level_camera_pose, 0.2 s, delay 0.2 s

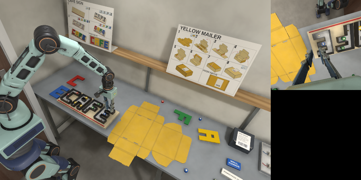R -130 860 783, 0 100 -1, -86 0 52, 27. Base. Camera 1760, 3 66 75, 100 -5 0
R467715446500600499414500552027 B500500500

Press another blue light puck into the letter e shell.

R468715446 B505452500
